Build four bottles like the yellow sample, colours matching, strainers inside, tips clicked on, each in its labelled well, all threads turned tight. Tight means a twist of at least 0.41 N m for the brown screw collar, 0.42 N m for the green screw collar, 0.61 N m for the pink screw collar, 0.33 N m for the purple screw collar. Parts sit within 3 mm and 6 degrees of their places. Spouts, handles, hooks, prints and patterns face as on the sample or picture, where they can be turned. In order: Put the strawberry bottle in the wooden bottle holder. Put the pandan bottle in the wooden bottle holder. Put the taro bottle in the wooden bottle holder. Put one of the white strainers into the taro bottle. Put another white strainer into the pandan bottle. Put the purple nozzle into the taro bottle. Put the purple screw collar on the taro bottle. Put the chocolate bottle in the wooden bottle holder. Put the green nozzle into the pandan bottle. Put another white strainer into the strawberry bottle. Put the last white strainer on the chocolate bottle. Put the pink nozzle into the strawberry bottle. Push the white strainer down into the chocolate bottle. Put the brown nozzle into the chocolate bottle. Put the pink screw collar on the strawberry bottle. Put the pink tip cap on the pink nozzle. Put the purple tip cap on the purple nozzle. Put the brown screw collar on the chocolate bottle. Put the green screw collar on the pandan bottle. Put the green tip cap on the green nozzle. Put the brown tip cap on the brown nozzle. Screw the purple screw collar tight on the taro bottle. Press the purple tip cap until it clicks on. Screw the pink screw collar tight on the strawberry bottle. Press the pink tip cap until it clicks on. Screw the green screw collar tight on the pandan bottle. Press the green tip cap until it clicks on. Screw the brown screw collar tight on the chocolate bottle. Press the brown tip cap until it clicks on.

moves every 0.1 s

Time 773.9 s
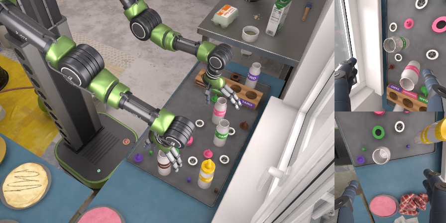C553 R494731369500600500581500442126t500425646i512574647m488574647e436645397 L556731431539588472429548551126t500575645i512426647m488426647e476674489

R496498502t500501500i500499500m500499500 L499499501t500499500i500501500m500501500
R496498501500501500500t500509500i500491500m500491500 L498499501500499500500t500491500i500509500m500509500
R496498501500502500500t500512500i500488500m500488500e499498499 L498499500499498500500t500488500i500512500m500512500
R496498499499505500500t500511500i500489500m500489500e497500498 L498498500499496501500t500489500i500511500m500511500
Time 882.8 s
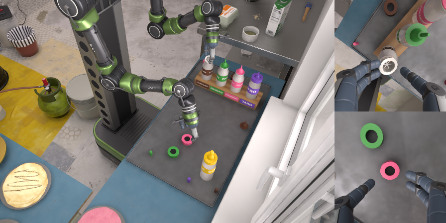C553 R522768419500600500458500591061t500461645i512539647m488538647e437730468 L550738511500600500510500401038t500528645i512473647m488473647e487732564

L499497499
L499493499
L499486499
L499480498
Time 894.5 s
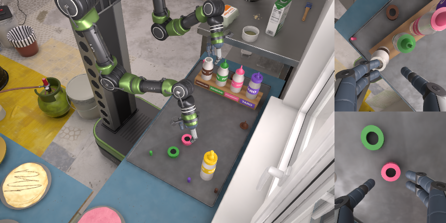C553 R522769418500600500459500591061t500461645i512539647m488538647e437730468 L556734504500600500529500404042t500530646i512471647m488472646e492731560

L531485444499505500500
L532497442499505500500
L531510442500505499500
L530523444500506499500
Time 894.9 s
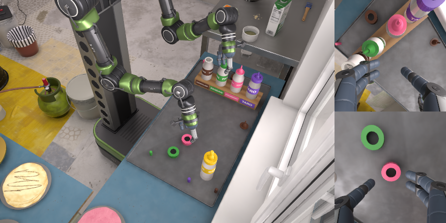C553 R522769418500600500459500591061t500461645i512539647m488538647e437730468 L566733485500600500523500403042t500530646i512471647m488472646e506728548

L529533445500506499500
L529540446499506500500
L529543447499505500500
L530544447499505499500
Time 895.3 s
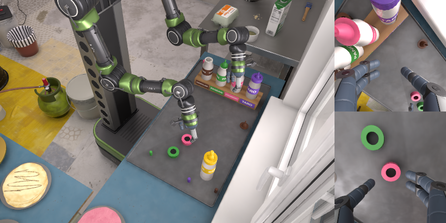C553 R522769418500600500459500591061t500461645i512539647m488538647e437730468 L576745468499600501517501401042t500530646i512471647m488472646e513723539

L530544447499505499500
L529544446499505499500
L529543447499505499500
L526540452499505499500
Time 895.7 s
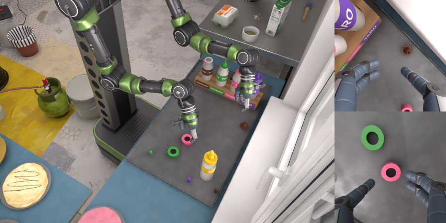C553 R522769418500600500459500591061t500461645i512539647m488538647e437730468 L585759450499600501511501401042t500530646i512471647m488472646e521716529

L523535458499504499500
L517526469498503499500
L512518480
L506510490499501499500
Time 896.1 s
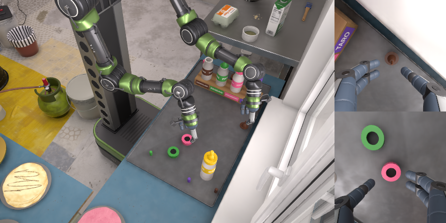C553 R522769418500600500459500591061t500461645i512539647m488538647e437730468 L591768440500600500508500400042t500530646i512471647m488472646e529706520

hold
hold
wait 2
L500502501
L500507501
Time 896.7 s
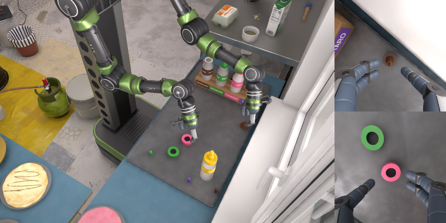C553 R522769418500600500459500591061t500461645i512539647m488538647e437730468 L592769439500600500507500400042t500530646i512471647m488472646e530705518

L499515501
L499521501
L498525502
L499525502
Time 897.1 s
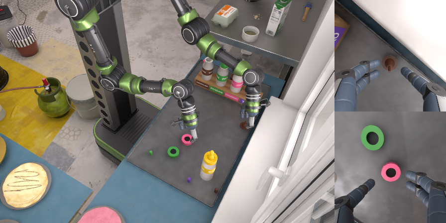C553 R522769418500600500459500591061t500461645i512539647m488538647e437730468 L592775439500600500507500400042t500530646i512471647m488472646e530704518

L499520502
L499514501
hold
Lt500495499i500505499m500504500
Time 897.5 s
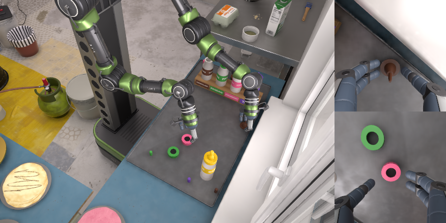C553 R522769418500600500459500591061t500461645i512539647m488538647e437730468 L592781439500600500507500400042t500530646i512471647m488472646e531703517

Lt500487499i500513499m500512500
L499499501500501500500t500487500i500513500
Lt500495500i500504500m500504500
Lt500495499i500504499m500505499
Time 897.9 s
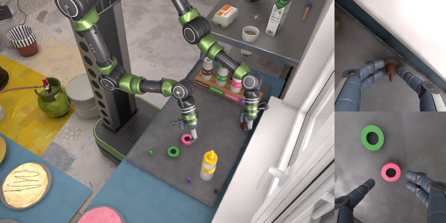C553 R522769418500600500459500591061t500461645i512539647m488538647e437730468 L592780439500600500507500400023t500520646i512480647m488480647e531702517

Lt500494497i500504498m500505498
Lt500491497i500507498m500508498
L499500502500501500500i500508498
Lt500490497i500509498m500509498
Lt500489496i500509497
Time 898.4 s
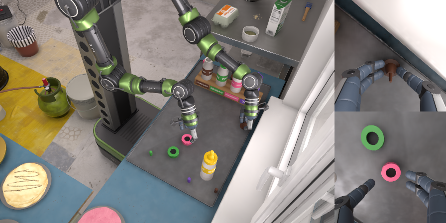C553 R522769418500600500459500591061t500461645i512539647m488538647e437730468 L592780439500600500506500400023t500520645i512480647m488480647e532702517

Lt500488496i500510497m500510497
hold
L499500501t500486495i500511496m500511496
L499497501
L499493502t500484495i500513496m500513496
L497483504
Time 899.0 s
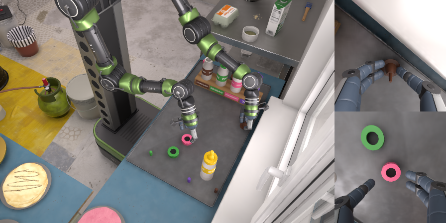C553 R522769418500600500459500591061t500461645i512539647m488538647e437730468 L592780439500600500506500400023t500520645i512480647m488480647e531703517

L495472509t500483493i500514495m500514495
L488463520500499500500
L482457532500498500500t500481492i500515494m500516494
L475454543500497500500
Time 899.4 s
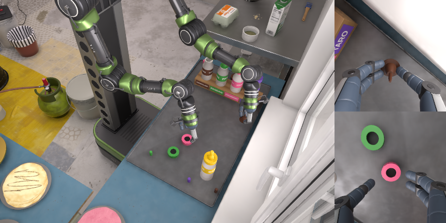C553 R522769418500600500459500591061t500461645i512539647m488538647e437730468 L589770444500600500506500400023t500520645i512480647m488480647e526710523

L472453550500496500500t500480492i500517494m500517494
L470453553500496500500
L469454554501496501500t500478491i500518493m500518493
L469454554501496501500
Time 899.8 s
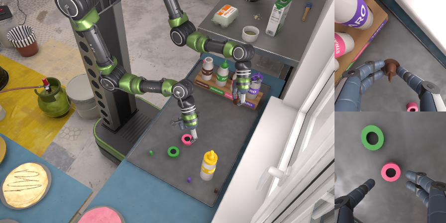C553 R522769418500600500459500591061t500461645i512539647m488538647e437730468 L580755460501600499511499401023t500520645i512480647m488480647e516721535

L469454554501496501500t500477490i500519493m500519493
L469453554501496501500
L469454554501496501500
L469457555501496501500
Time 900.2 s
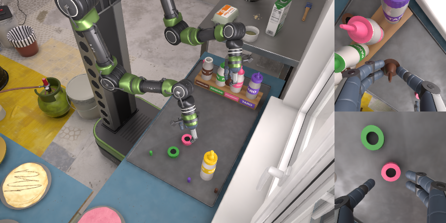C553 R522769418500600500459500591061t500461645i512539647m488538647e437730468 L572742475501600499515499401023t500520645i512480647m488480647e509726544

L468463556501496501500
L467477558501496500500
L466491560501495500500
L466505560501495500500
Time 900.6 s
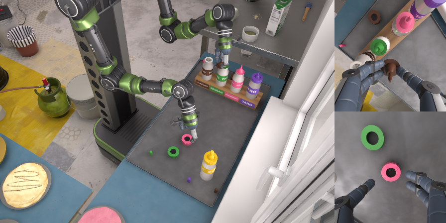C553 R522769418500600500459500591061t500461645i512539647m488538647e437730468 L560731495501600499520499402023t500520645i512480647m488480647e502729552

L468513557500495501500
L474514546
L481511532500498501500
L489507518
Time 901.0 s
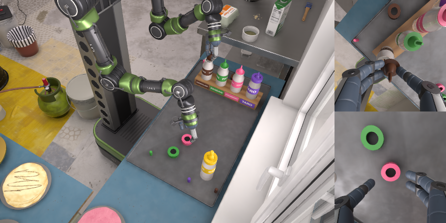C553 R522769419500600500459500591061t500461645i512539647m488538647e437730468 L552735511500600499524499403023t500520645i512480647m488480647e488732563

hold
L498501503501500500500
hold
hold
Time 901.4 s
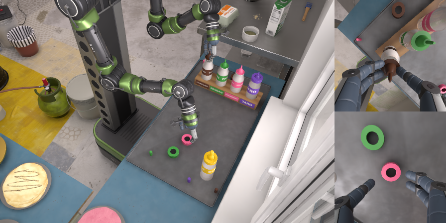C553 R522769418500600500459500591061t500461645i512539647m488538647e437730468 L551736513500600500525500403023t500520645i512480647m488480647e486732564

hold
R499503501 L498501500
R499508501 L498503500
R498516501 L498507500
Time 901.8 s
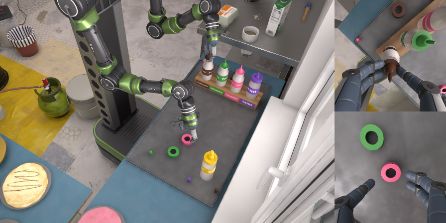C553 R522770419500600500459500591061t500461645i512539647m488538647e437730468 L550737513500600500524500403023t500520645i512480647m488480647e486732564

R497522501 L499510500
R497525501 L499510500
R498525500 L499508501t500478490
R499520500 Lt500484494i500513495m500513495
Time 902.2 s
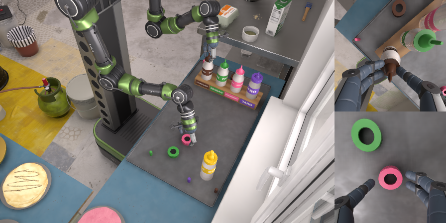C553 R521777419500600500459500591061t500461645i512539647m488538647e435730469 L550740513500600500525500403023t500520645i512480647m488480647e484732565

R499514500t500504500i500496500m500496500 Lt500498498i500502498m500502498
R499507501499501500500t500505500i500495500m500495500 Lt500507500i500494499m500495499
Ri500495500 L499499500t500509500i500493499m500493499
Rt500505500i500495500m500495500 L499496500t500510501i500492500m500492500
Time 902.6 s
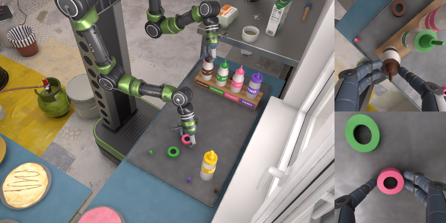C553 R521781419500600500459500591053t500465645i512534647m488534647e435730469 L550740513500600500525500403034t500526645i512475646m488475646e483732566

R499500500t500505500i500495500m500495500 L501493501501500500500t500504501i500496501m500496501
Rt500505500i500495500m500495500 L507489506502497499500
Rt500506499i500495499m500495499 L516489512503494497500t500499500
Rt500514497i500490498m500489498 L528496522504488495500i500501500m500501500
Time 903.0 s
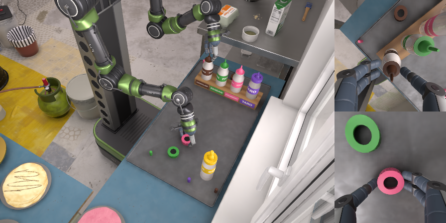C553 R521781419500600499459500591046t500468645i512531647m488531647e435730469 L553737515502600502528502404039t500528646i512473647m488473647e486732564

R499499500500501500500t500521494i500484496m500483496 L538507531506483494500t500495500i500505500m500505500
Rt500519494i500486496m500485496 L539519538507479493500t500495500i500506500m500506500
Rt500518495i500485497m500484497 L533528542509477493500t500495500
R500496501t500515496i500486497m500485497 L519533543510477492500t500494499i500505499m500505499
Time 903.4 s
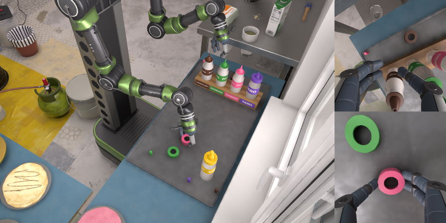C553 R521781418500600500460500592043t500470645i512530646m488531647e435730469 L566743527507599511549506413028t500523646i512478647m488478647e486732565

R500492501t500514496i500487497m500486497 L505536544510477493500t500499500i500502500m500501500
R502483504t500513497i500488497m500487497 L488539544511477493500
R505475508t500512497 L476541543511477494500i500499500
R515467518i500489498m500488498 L466542541510479495500
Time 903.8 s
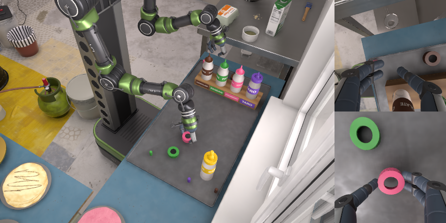C553 R522776420500600499460500592044t500470645i512530646m488531647e436730469 L563756541509597524570511430026t500522645i512479647m488479647e473731570

R524463528 L462540537509481496500
R534461538 L467533529507486497500
R539461545m500488497 L475524520505490498500
R542462548 L486514512503494499500
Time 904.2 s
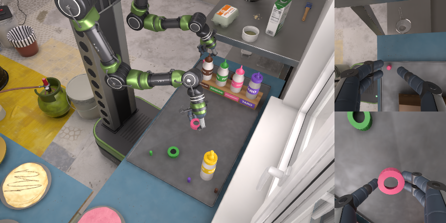C553 R533763432500600499460501592044t500470645i512530647m488531647e443728469 L553766550507594532581513443027t500522645i512479647m488479647e458728577

R543463550
R543463550 L497502502
R544463550
R543462550
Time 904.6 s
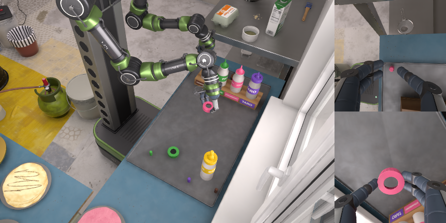C553 R546753445500600499460501592044t500470645i512530647m488531647e457724472 L552767551507594533582514444027t500522645i512479647m488479647e456727578

R543462550501499499500
R543462550
R543462550
R543462550
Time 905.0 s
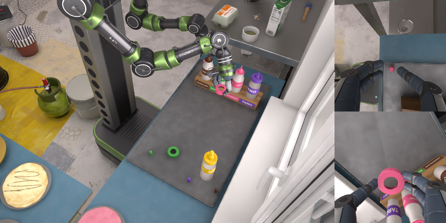C553 R562740464500600500459500591044t500470645i512530647m488531647e472716477 L552767551507594533582514444027t500522645i512479647m488479647e456727578

R543462550
R543462550
R542465549
R540473547
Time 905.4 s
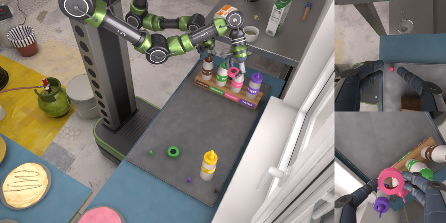C553 R574730478500600500459500591044t500470645i512530647m488531647e486703484 L552767551507594533582514444027t500522645i512479647m488479647e456727578

R536484542
R528495534
R520502524
R510503513
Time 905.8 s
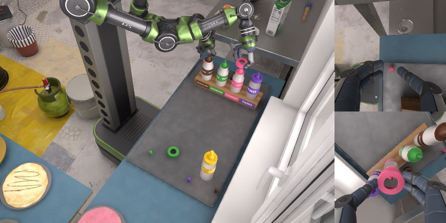C553 R586727490500600500460500591044t500470645i512530647m488531647e495691490 L552767551507594533582514444027t500522645i512479647m488479647e456727578

hold
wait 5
R498499499
hold
hold
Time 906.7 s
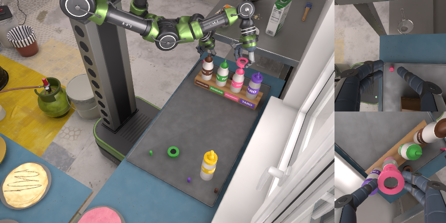C553 R586727491500600500459500591044t500470645i512530647m488531647e496690491 L552767551507594533582514444027t500522645i512479647m488479647e456727578

hold
R499501499 L498503500
R499504499 L498508500
R499508499 L498515499
R499513499501499501500 L498521499
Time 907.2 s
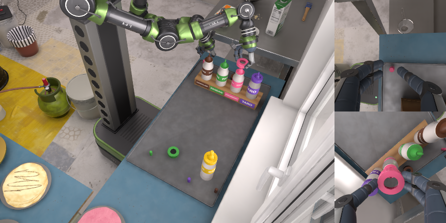C553 R586728491500600500459500591044t500470645i512530647m488531647e496690491 L552770551507594533582514444027t500522645i512479647m488479647e456727579

R499520499 L499524499
R499526499 L499524500
R498529500500500500500 L499519500
R499528500 L499514500500501499500t500496500i500504500m500505500
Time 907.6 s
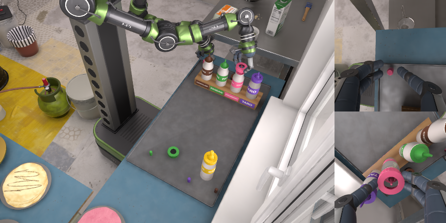C553 R586736491499600501459499591044t500470645i512530647m488531647e495691490 L552777551506594533582514444027t500522645i512479647m488479647e455727579

R498521500 Lt500489500i500511500m500506500
R499514500t500509498i500492498m500491498 L498503500t500490500
Rt500503500i500497500m500497500 Lt500495500i500505500m500506500
Rt500499500i500501500m500501500 Lm500503500
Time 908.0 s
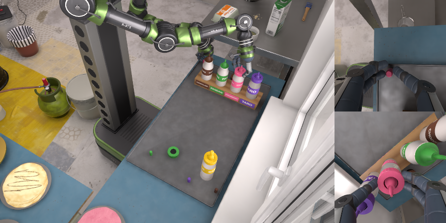C553 R586742491499600500459499591044t500469645i512530646m488531647e495692490 L552779551507594533581514444011t500514646i512487647m488484647e455727579

Rt500498500i500502500m500502500 Lt500495498i500504498m500505498
R498500500500501500500t500497500i500504500m500503500 Lt500490496i500508497m500507497
R498497500t500496500i500504500m500504500 L499499500501501500500t500487494i500510496m500510496
R498492499t500495500i500505500m500504500 Li500508497m500510496
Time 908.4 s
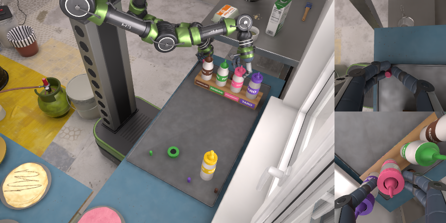C553 R586742491499600500459499591051t500466645i512534647m488534647e495692491 L552779551507594533581514443002t500509644i512493644m488486646e455727579

R495483496i500503500 Lt500492497m500511496
R489477491500502499500 Lt500494498i500501500
R477477481500504500500 L499496499t500495498
R465484471500506500500t500504501i500496500m500496500 L499492499t500495498
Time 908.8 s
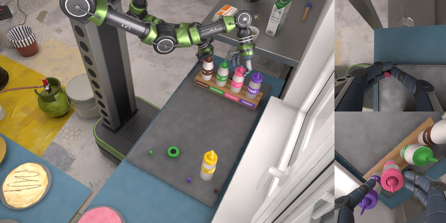C553 R585737489500600500460500592057t500462645i512536647m488536647e493695489 L552779551508594534581514443000t500508644i512497643m488486647e455727579

R454495461500508500500t500512501i500488500m500488500 L500482497t500496499m500510497
R447505455500509500500i500488500m500488500 L502472494500501500500i500499501
R445512451500510500500t500512500i500488500m500488500 L507460485500502500500t500496499m500510496
R445515449500510501500t500506498i500495499m500495499 L511452476500504500500t500496499m500508497
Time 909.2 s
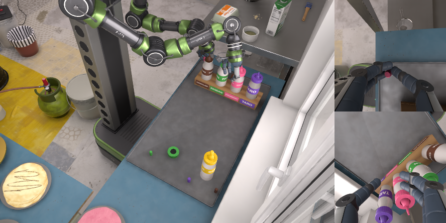C553 R569736475501600501470500595035t500474646i512525647m488525647e482708483 L553772549508594534580514442001t500509644i512496644m488486647e457727579

R446517448500510501500t500503500i500497500m500497500 L517447466500505500500t500497499i500498500m500506497
R448517446500510501500t500506498i500496499m500496499 L521446460500506500500t500498500i500497501m500505498
R450517444499510501500t500512497i500491498m500491498 L524448454500507500500t500499500
R453517442499510500500t500502500i500498500m500498500 L526450450500508501500i500497501m500504499
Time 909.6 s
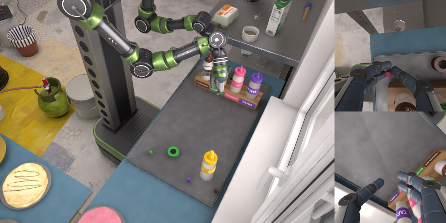C553 R552742458500600501481499598022t500481644i512520646m488520646e469718476 L559755538510594533577514437004t500510645i512494645m488486647e472731573

R455517440499510500500t500496502i500501501m500501501 L527453447500509501500t500499500
R458517439500511500500t500493502 L528454446500509500500
R461517437500511501500 L528456445500509500500i500499501
R465517435500511501500 L529456445499508500500t500499500m500503499
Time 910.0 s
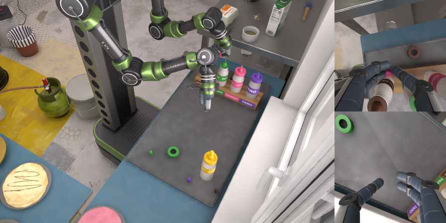C553 R539747439500600501492499600025t500478645i512520647m488520647e458723469 L568740520513594532570514430005t500511646i512492645m488486647e491732560

R468517433499510500500i500501500m500501500 L530459444499509500500i500499501
R472517432499510500500 L530462443499509500500t500500499i500499500m500502499
R475517431499510500500 L529468444500509500500
R478517430499511500500 L527475447500508499500i500499500
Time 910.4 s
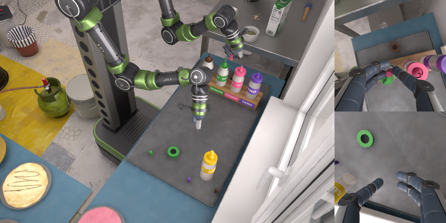C553 R529753417500600501504499600027t500478645i512521647m488521647e453725463 L578728502516594531563514424007t500512645i512491646m488486647e508726544

R481516429499510500500 L522483458500507499500t500498499m500503499
R483517428499510500500 L516490470499505499500t500495498i500503499m500505498
R485517428499510500500 L509495484499503500500t500492497i500505498m500507497
R486517429499510500500 Lt500492497i500506498m500508497
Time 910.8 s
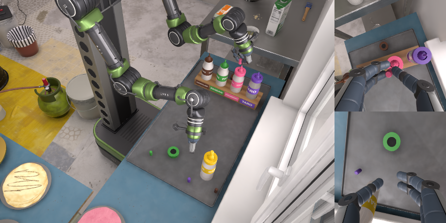C553 R524759393500600501515500599027t500478645i512521647m488521647e455722454 L585724490518594530558514420004t500510645i512492645m488487646e515721536

R488519433499509500500
R490521439499508500500 Lt500495498i500501499
R493520453499506500500 L499499501t500496499i500499500m500507498
R495516468499505499500 Lt500497499m500506498
